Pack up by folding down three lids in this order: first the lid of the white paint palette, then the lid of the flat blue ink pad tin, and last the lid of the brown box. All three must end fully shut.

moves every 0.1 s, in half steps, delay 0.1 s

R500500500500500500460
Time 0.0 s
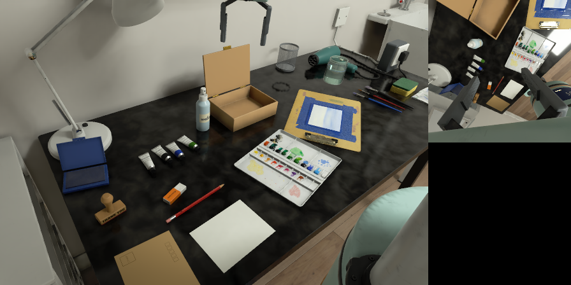C539 R516565415500600500599500485080e556459342

R505512490500494500460
R512534474500484500460
R520560457500472500500
R524582442500462500460
R528596432500456500462
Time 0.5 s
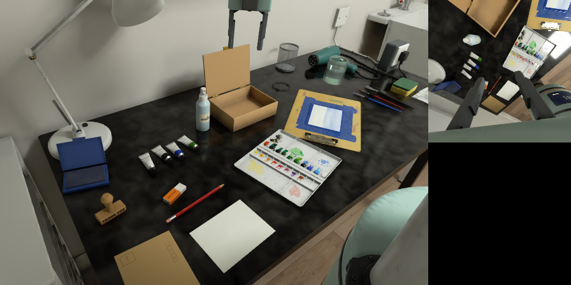C539 R518570411500600500600500493041e557459342

R530602428500454500500
R532604427500452500500
R532604427500452500500
R532606427500452500500
R531606426500452500500
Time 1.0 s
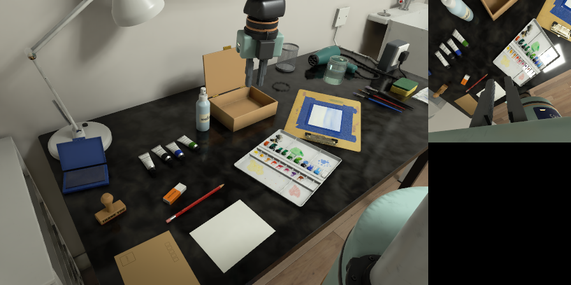C539 R523590398500600500597500524016e558460344

R530608428500452500500
R530608431500452500500
R528610432500452500500
R529610434500452500500
R527612435500452500500
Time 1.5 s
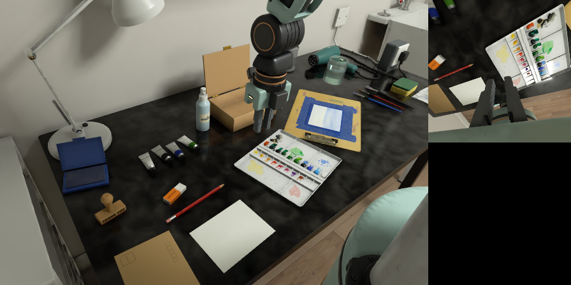C539 R529611384500600500584500554016e556465351

R526614441500454500500
R522608448500464500500
R517594463
R511568476500490500500
R507540488
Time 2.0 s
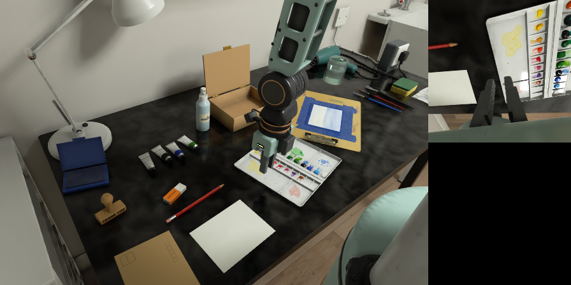C539 R534632374500600500568500573016e546478359

hold
hold
R500500496500500500500
R499500498
hold
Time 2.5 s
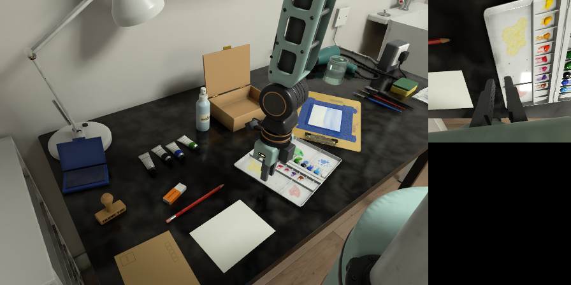C539 R534636373500600500568500573016e543482361

hold
R497498499
hold
R501498502
hold
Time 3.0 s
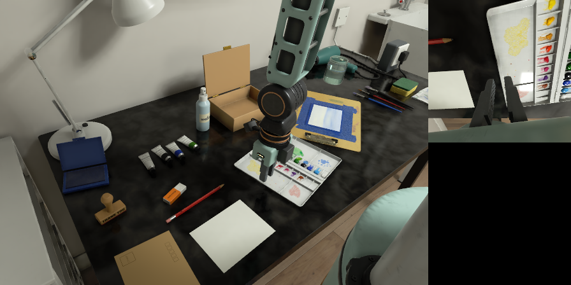C539 R534636373500600500567500574016e543482361

R502498499
hold
hold
R499518498
R501536497
R501548497
